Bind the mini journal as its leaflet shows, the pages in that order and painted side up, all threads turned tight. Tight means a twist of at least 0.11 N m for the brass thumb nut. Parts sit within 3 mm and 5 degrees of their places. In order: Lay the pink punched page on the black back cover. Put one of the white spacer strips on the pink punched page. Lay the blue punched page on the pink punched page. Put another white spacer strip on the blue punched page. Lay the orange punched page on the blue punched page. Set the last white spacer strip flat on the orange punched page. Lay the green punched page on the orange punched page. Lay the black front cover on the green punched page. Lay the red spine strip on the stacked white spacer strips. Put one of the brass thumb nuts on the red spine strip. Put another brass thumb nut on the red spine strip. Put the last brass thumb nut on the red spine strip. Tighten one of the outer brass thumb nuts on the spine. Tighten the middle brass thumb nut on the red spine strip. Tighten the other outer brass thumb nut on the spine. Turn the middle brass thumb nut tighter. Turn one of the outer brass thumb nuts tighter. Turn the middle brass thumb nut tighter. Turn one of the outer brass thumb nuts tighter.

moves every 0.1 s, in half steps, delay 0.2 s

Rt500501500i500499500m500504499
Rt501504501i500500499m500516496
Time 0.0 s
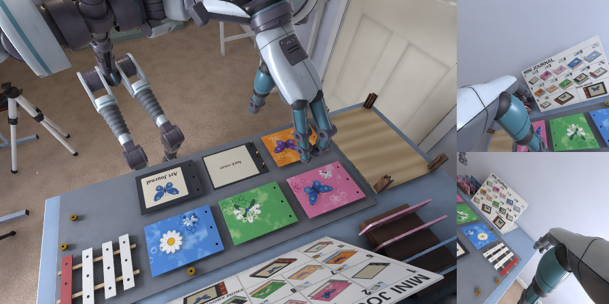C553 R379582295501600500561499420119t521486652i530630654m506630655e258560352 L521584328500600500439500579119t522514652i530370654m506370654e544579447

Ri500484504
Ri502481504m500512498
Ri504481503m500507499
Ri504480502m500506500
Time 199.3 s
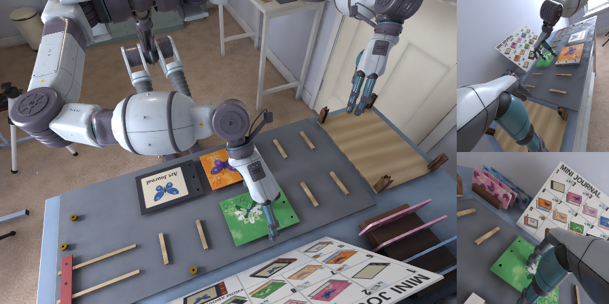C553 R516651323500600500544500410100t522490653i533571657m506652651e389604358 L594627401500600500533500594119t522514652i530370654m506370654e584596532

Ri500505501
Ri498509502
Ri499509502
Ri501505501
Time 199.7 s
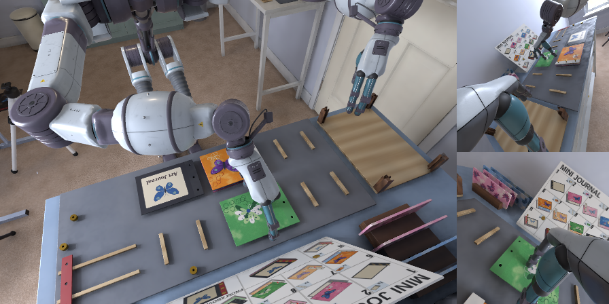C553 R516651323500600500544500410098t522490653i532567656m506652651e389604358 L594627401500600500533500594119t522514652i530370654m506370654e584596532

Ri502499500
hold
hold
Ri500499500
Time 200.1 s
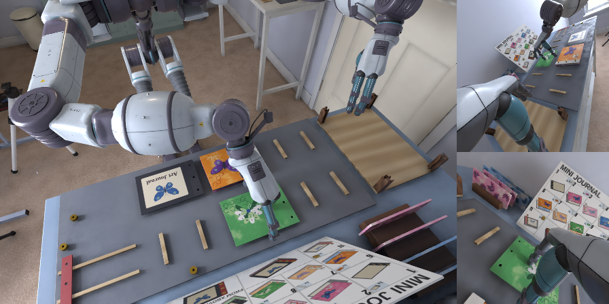C553 R516651323500600500544500410101t522490653i532571657m506652651e389604358 L594627401500600500533500594119t522514652i530370654m506370654e584596532

Ri500499500
hold
hold
Ri498509501
Ri499506501
Ri500502500
Ri502501500
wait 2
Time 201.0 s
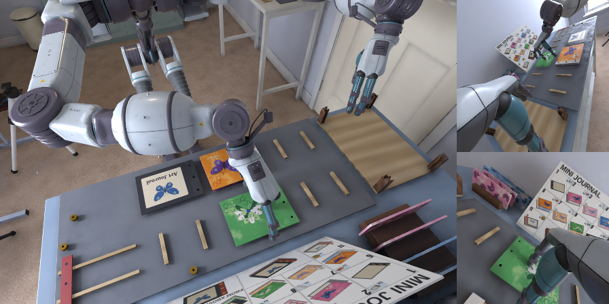C553 R516651323500600500544500410100t522490653i531569657m506652651e389604358 L594627401500600500533500594119t522514652i530370654m506370654e584596532

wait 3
Ri499509502
Ri500509502
Ri501503501
Ri501497499
hold
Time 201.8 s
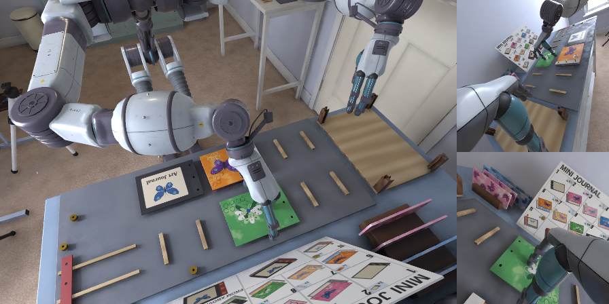C553 R516651323500600500544500410102t522490653i531574658m506652651e389604358 L594627401500600500533500594119t522514652i530370654m506370654e584596532

Ri499495499
Ri499493498
Ri499494498
Ri500499499
Ri500499499
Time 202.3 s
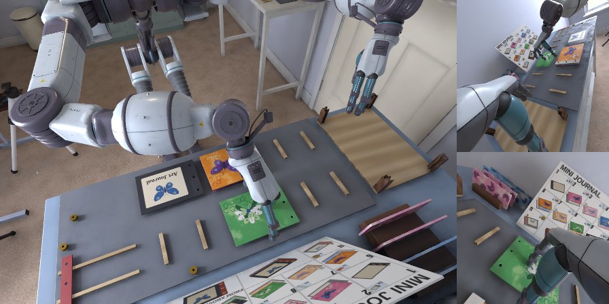C553 R516651323500600500544500410099t522490653i532568656m506652651e389604358 L594627401500600500533500594119t522514652i530370654m506370654e584596532

Ri500497498
Ri499495497
R501502498i499495497
R503508495500498500500i499494497
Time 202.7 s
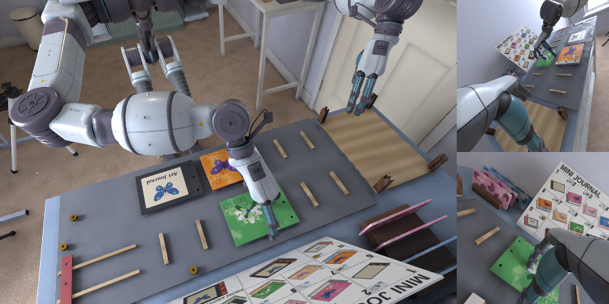C553 R516651323500600500544500410097t522490653i531563654m506652651e389604358 L594627401500600500533500594119t522514652i530370654m506370654e584596532

R504514493i499494496
R502516494
R502516497i500496497
R500516500i500497497
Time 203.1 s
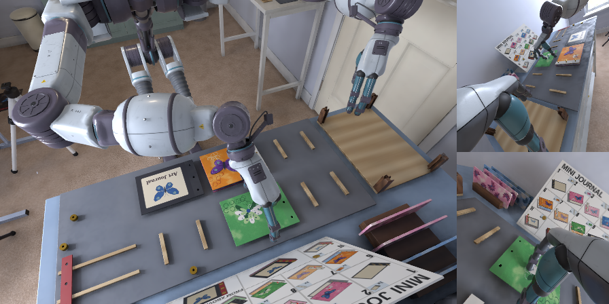C553 R517653323500600500545500410093t522490653i530556650m506652651e389604358 L594627401500600500533500594119t522514652i530370654m506370654e584596532

R499520502i500497497
Ri500498497
Ri500499497
Ri500499497
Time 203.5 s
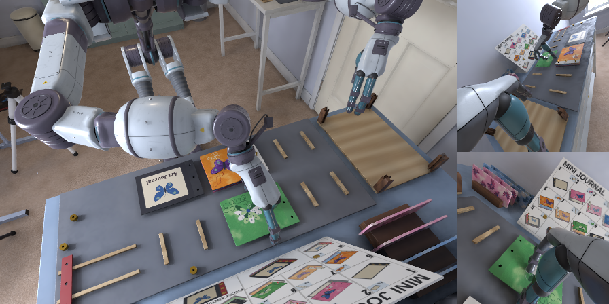C553 R517654322500600500544500410090t522490653i530550644m506652651e389606358 L594626402500600500533500594119t522514652i530370654m506370654e584596532

Rt500501500
Rt500502501m500489503
Rt501504499
Rt502506499m500489502
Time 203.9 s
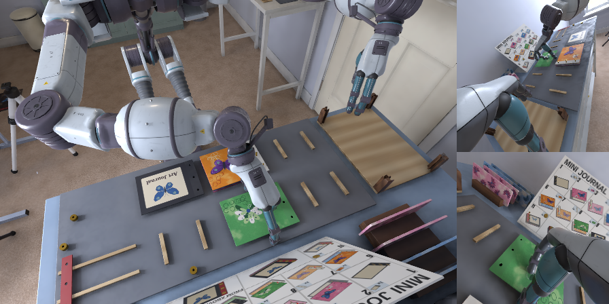C553 R517655322500600500544500410089t522490653i529547640m506652651e390606358 L594627401500600500533500594119t522514652i530370654m506370654e584596532

Rt502507500m500486503
R500508500t502515500m500483504
Rt500515500m500481504
Rt499516499m500481503
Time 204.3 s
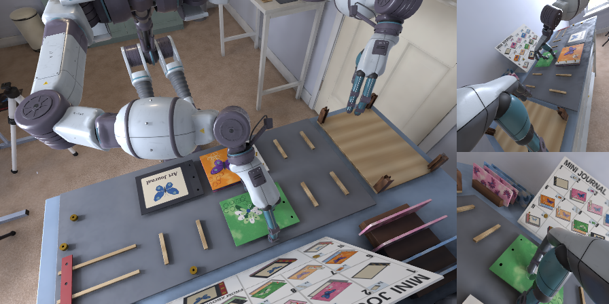C553 R517655322500600500545500410082t523493652i529547640m506643652e389606358 L594626402500600500533500594119t522514652i530370654m506370654e584596532

Rt497513499
Rt495511500
Rt493511500m501481504
Rt492513501m502481504
Rt492514501
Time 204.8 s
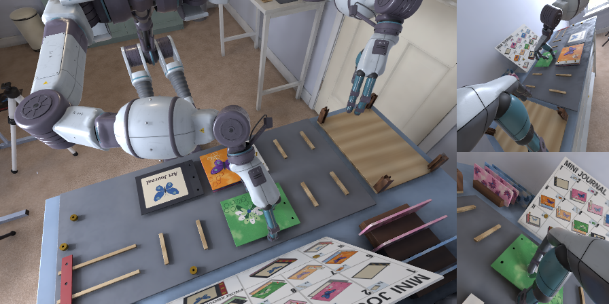C553 R517655323500600500545500411076t524498652i529547640m505641653e389606358 L594626402500600500533500594119t522514652i530370654m506370654e584596532

Rt492516502m503481504
R498508499
R498496499e499490497
R499478502e498480496
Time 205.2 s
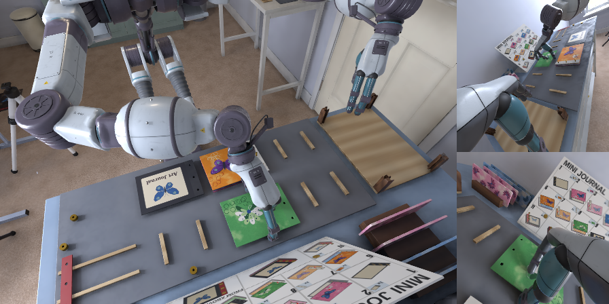C553 R517655322500600500544500410077t520496653i529547640m506640653e390606358 L594626402500600500533500594119t522514652i530370654m506370654e584596532

R497450505
R491432513
R468448541
R445474569e443490491
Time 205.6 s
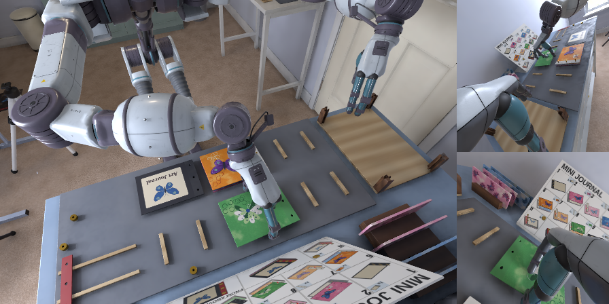C553 R517650322500600500544500410077t516496653i529547640m507640653e389603358 L594627401500600500533500594119t522514652i530370654m506370654e584597532

R430496583e433498492
R429498585502498501500e434500495
R430502588e439504498
R434502586e445504500
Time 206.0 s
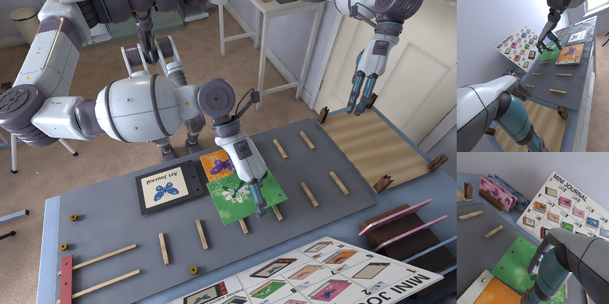C553 R507643335501600499545499410077t516496653i529547640m507640653e379600356 L594627401499600500533500594119t522514652i530370654m506370654e584597532

R439502577e457502500
R450504565e464504500
R467512543
R484518521
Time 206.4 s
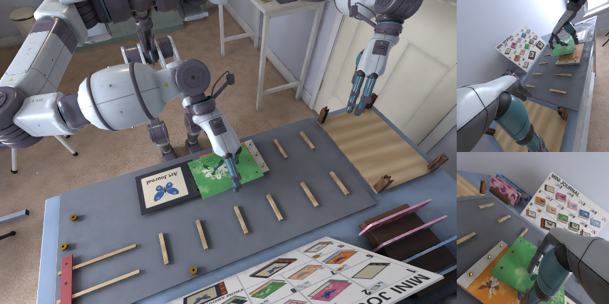C553 R493643352501600499545498411077t516496653i529547640m507640653e367601356 L594627401500600500533500594119t522514652i530370654m506370654e584596532

R496516507
hold
hold
R499498502
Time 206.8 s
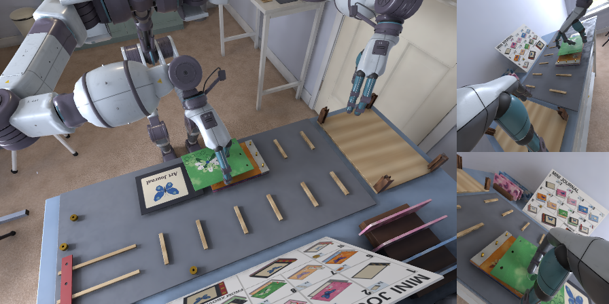C553 R489645358500600500545499411077t516496653i529547640m507640653e364603356 L594627401500600500533500594119t522514652i530370654m506370654e584597532

hold
R500500500
hold
hold
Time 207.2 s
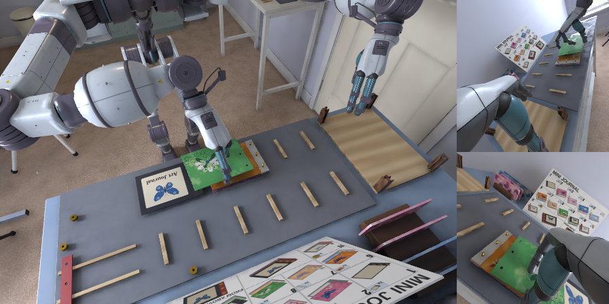C553 R489646358500600500545500411077t516496653i529547640m507640653e364603356 L594627401500600500533500594119t522514652i530370654m506370654e584597532

hold
R502500501
R508500503
R511500502
R512500503
R509500504500502500500
R509500504
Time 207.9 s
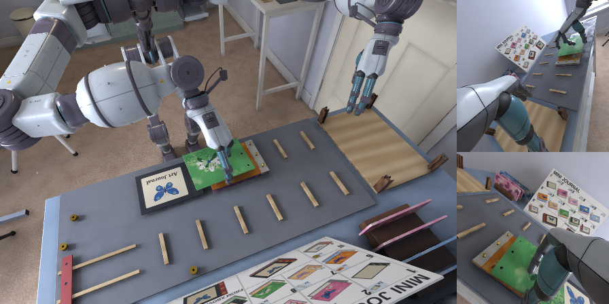C553 R490646358500600500545500411077t516496653i529547640m507640653e365603356 L594627401500600500533500594119t522514652i530370654m506370654e584597532

R511500502
R512500503500502500500
R512500503
R511502505
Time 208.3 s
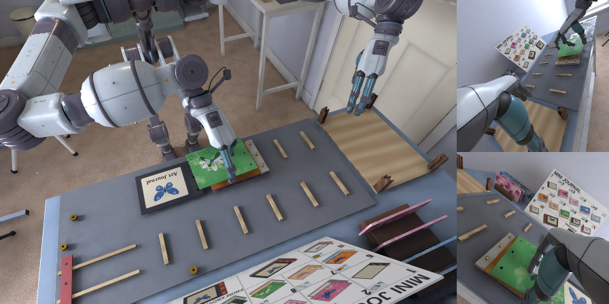C553 R492646359500600500545500410077t516496653i529547640m507640653e368603356 L594627401500600500533500594119t522514652i530370654m506370654e584597532

R509500504
R509500504498502499500
R511500502e514492500
R512502503
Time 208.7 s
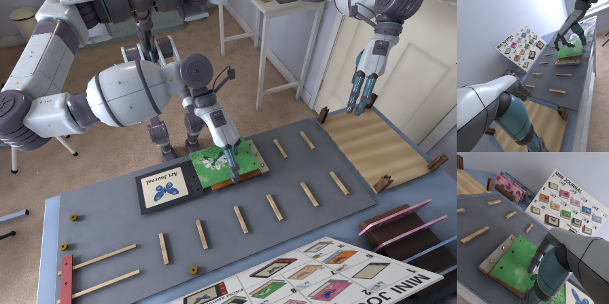C553 R495646360500600500544500410077t516496653i529547640m507640653e371604356 L594627401500600500533500594119t522514652i530370654m506370654e584597532

R512500503
R511500505500502500500
R511500502
R511500502
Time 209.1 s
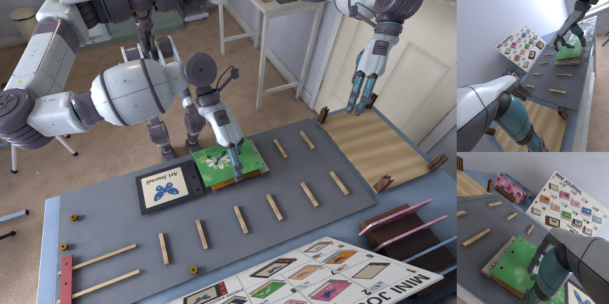C553 R497646361500600500543499410077t516496653i529547640m507640653e373603356 L594627401500600500533500594119t522514652i530370654m506370654e584597532

R511500505500502500500
R511500505
R511502505
R508502503
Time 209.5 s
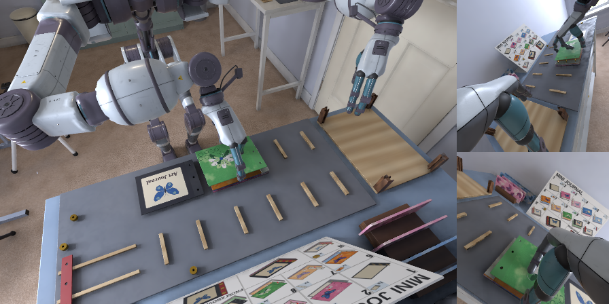C553 R499646361500600500542500409077t516496653i529547640m507640653e376603356 L594627401500600500533500594119t522514652i530370654m506370654e584597532

R506504502
R504506501
R502508501
R500506500
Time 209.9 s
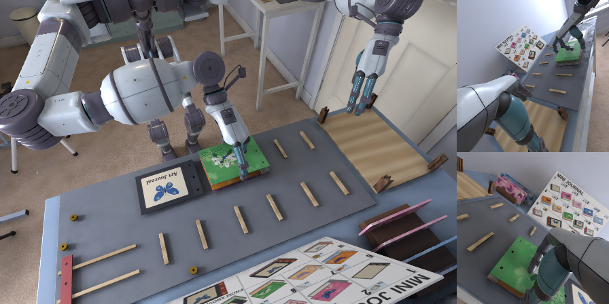C553 R501646362500600500541499409077t516496653i529547640m507640653e378604356 L594627401500600500533500594119t522514652i530370654m506370654e584597532

R500506500
R500508500
R500510500
R500510500
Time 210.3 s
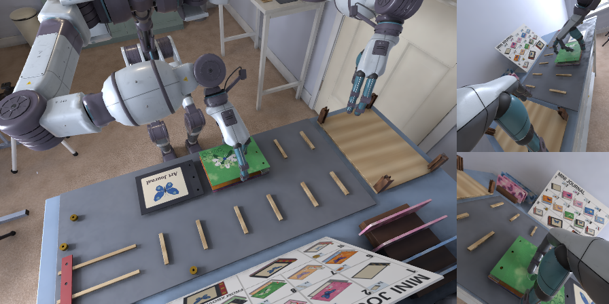C553 R501648362500600500541500409077t516496653i529547640m507640653e378604357 L594627401500600500533500594119t522514652i530370654m506370654e584597532

R500512500
R500512500
R500510500
hold
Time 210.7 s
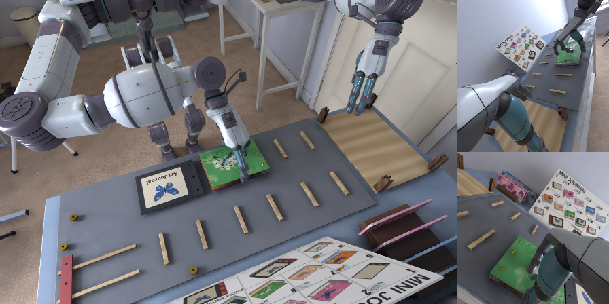C553 R501650362500600500541499409077t516496653i529547640m507640653e378606357 L594627401500600500533500594119t522514652i530370654m506370654e584597532

hold
hold
Rt496498500i500498496m500513496
Rt497505502i500495495m500518494
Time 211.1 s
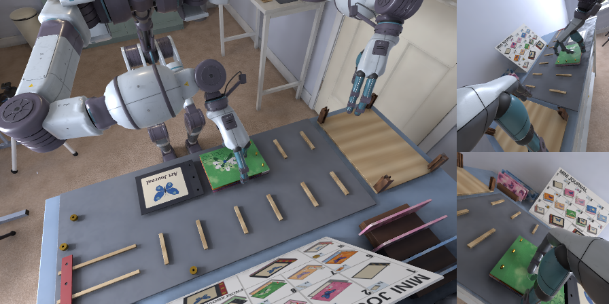C553 R501651362500600499541499409077t516496653i529547640m507640653e378607357 L594627401500600500533500594119t522514652i530370654m506370654e584597532

Rt497505501i500495494m501519492
Rt498499499i499496494m500509496
Rt498493497m500497501
Rt498491497i499498495m500493504
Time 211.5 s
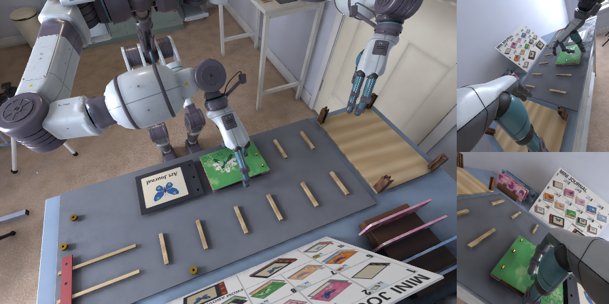C553 R501651362500600500541500409082t513498654i529542634m508658647e378607357 L594627401500600500533500594119t522514652i530370654m506370654e584597532

Rt500494499i499498495m499493504
Rt500498500i499498495m499497502
Rt501502501i500498495
Ri500499495m499500500
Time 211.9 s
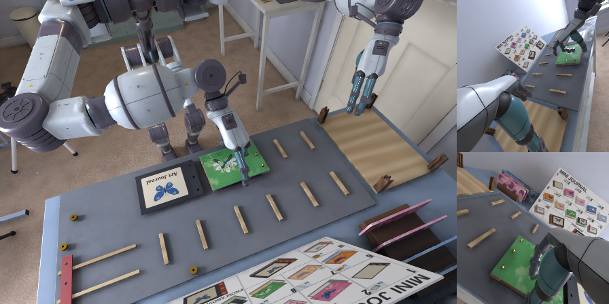C553 R501651362500600500541499409086t511489651i528540627m507652650e378607357 L594627401500600500533500594119t522514652i530370654m506370654e584597532

Ri500499495
Ri500499495
R500498500i500499495
R500484500i500499495e504484498
R497470498i500500495
R481460492i500500495
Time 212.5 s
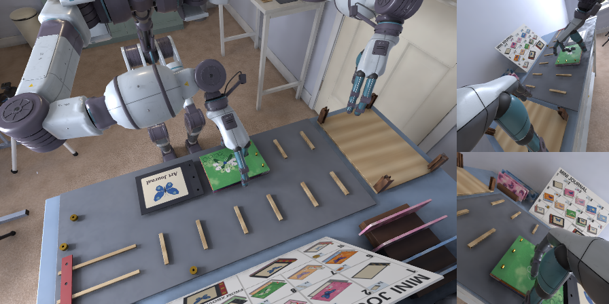C553 R501651362500600500541499409082t512491652i528537618m506652651e378607357 L594627401500600500533500594119t522514652i530370654m506370654e584597532

R459460485502502501500i500500495
R432474476i500500495e433484496
R415490470i500500495e409490500
R406500464i500501495e397496503
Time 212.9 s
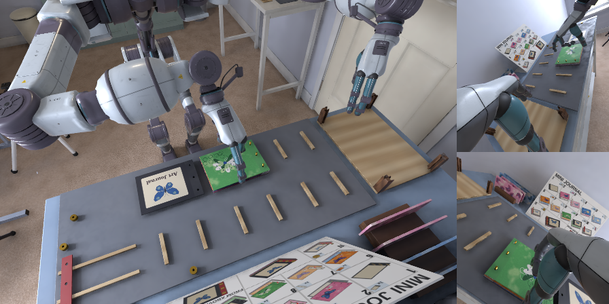C553 R497644361500600500541500409082t512491652i528537611m506652651e374602356 L594627401499600500533500594119t522514652i530370654m506370654e584597532

R403500465i500501495e398500509
R405500466i500501495e397500513
R405500466i500501495e397496518
R408502465i500501495e399494522
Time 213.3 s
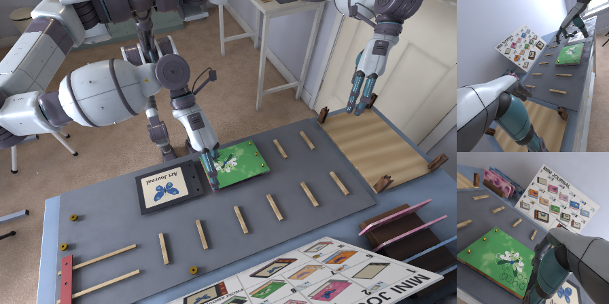C553 R479643354500600500541500409083t512491652i528538605m506652651e354601357 L594627401500600500533500594119t522514652i530370654m506370654e584597532

R411506467i500502495e409496526
R433522477i500502495e430504523
R459538485i500502495
R483540493i501502495
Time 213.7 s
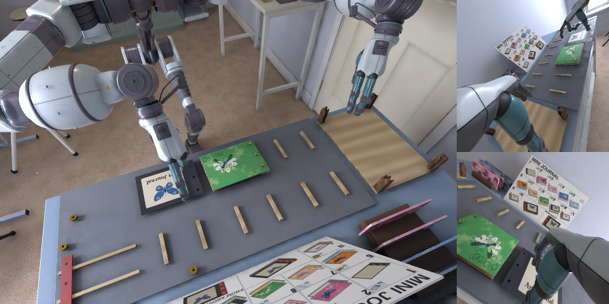C553 R459643347500600500541500409083t512491652i528539598m506652651e333601361 L594626401500600500533500594119t522514652i530370654m506370654e584597532

R497530498i501502496
R500516500i501502496
Ri500503496
R500500500i500503496
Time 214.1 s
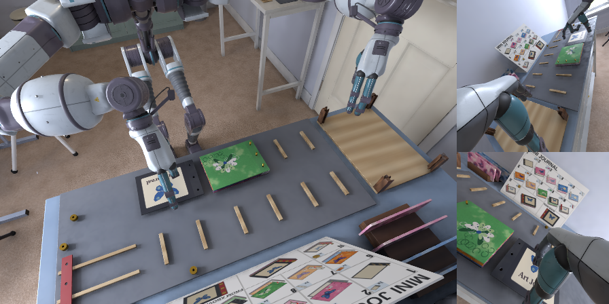C553 R454651345500600500541500409085t512491652i529542592m506652651e327604364 L594627401500600500533500594119t522514652i530370654m506370654e584597532

Ri500503496
Ri500503496
Ri501503496
Ri501503496
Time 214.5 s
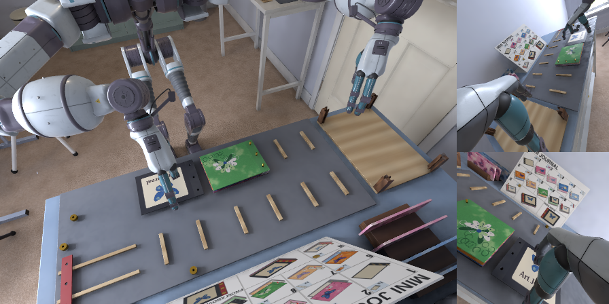C553 R454651345500600500541500409087t512491652i529546587m506652651e327604364 L594627401500600500533500594119t522514652i530370654m506370654e584597532

R498506496500498500500i501503497
R497512493i500503497
R496516495
R499516497
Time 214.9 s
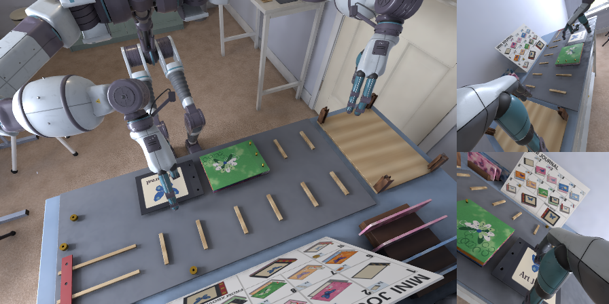C553 R454651344500600500541500409089t512491652i530550581m506652651e327604364 L594627401500600500533500594119t522514652i530370654m506370654e584597532

R500514500
R502512501
R500508500
hold
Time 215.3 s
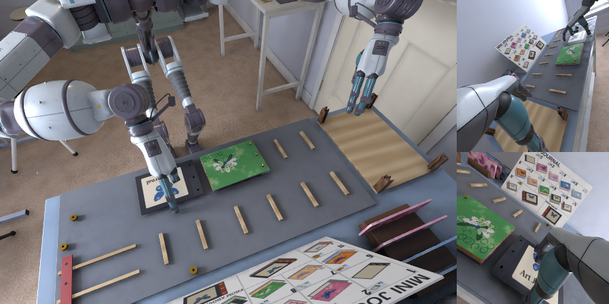C553 R453655344500600500541500409090t512491652i530552580m506652651e326606364 L594627401500600500533500594119t522514652i530370654m506370654e584597532

Rt501501501
Rt501502501
Rt502504501
Rt500501500m500488503
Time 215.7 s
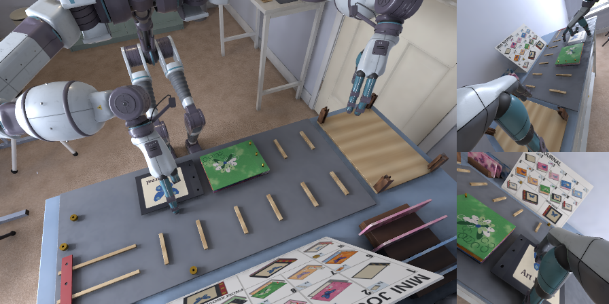C553 R453656344500600500541500409090t512491652i530552580m506652651e326606364 L594627401500600500533500594119t522514652i530370654m506370654e584597532

Rt501504500
Rt502506500m500488503
Rt504508500m499485503
Rt505511500m499482504
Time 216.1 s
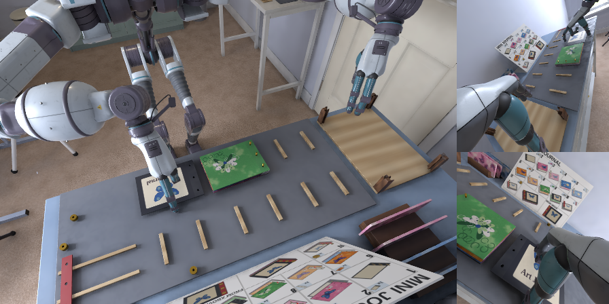C553 R453655344500600500541500409086t512493652i530552580m506646652e326606364 L594627401500600500533500594119t522514652i530370654m506370654e584597532

Rt506515500m499481504
Rt505515499m500481504
Rt505513499
Rt503510499m501481504
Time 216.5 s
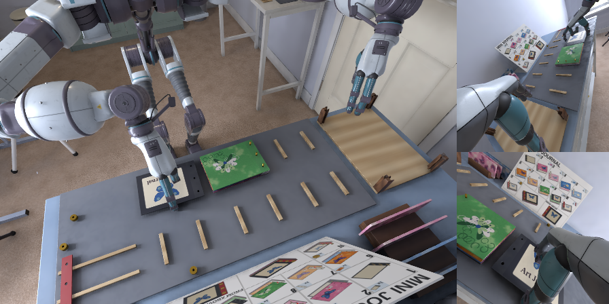C553 R453655344500600500542500409079t516497652i530552580m505642652e326606364 L594626401500600500533500594119t522514652i530370654m506370654e584597532

Rt501509500m502481504
Rt499509501m503481504
Rt498509502
Rt497510503m503481504
